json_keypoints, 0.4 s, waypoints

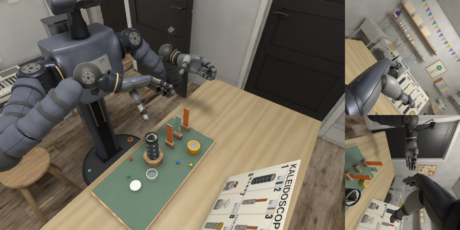R 520 -32 299, 74 17 -65, -10 99 14, 96, tips 15 -12 123, 21 106 124, 4 106 125, -13 107 122, -28 104 102. L 528 167 335, 70 -71 5, -71 -70 0, 96, tips 15 12 123, 21 -106 124, 4 -106 125, -13 -107 122, -28 -104 102. Camera 869 -360 730, -47 54 -70, 75 66 1
{"right": {"points": [431.2, -51.9, 377.5, 525.7, -88.9, 291.0, 513.6, 25.4, 306.8], "thumb": [15.0, -12.1, 123.1], "index": [21.1, 105.7, 124.2], "middle": [4.0, 106.3, 125.3], "ring": [-12.5, 106.7, 121.6], "little": [-28.1, 104.4, 102.2]}, "left": {"points": [444.1, 252.8, 328.7, 486.6, 126.7, 334.8, 569.4, 207.8, 334.6], "thumb": [15.0, 12.0, 123.1], "index": [21.1, -105.6, 124.2], "middle": [4.0, -106.2, 125.3], "ring": [-12.6, -106.9, 121.5], "little": [-28.1, -104.4, 102.2]}}

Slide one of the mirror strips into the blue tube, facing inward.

{"right": {"points": [422.6, -45.4, 360.0, 490.5, -98.5, 258.3, 481.7, 17.2, 258.2], "thumb": [14.9, -12.0, 123.1]}, "left": {"points": [443.6, 252.9, 328.6, 486.0, 126.7, 334.7, 568.9, 207.8, 334.5]}}
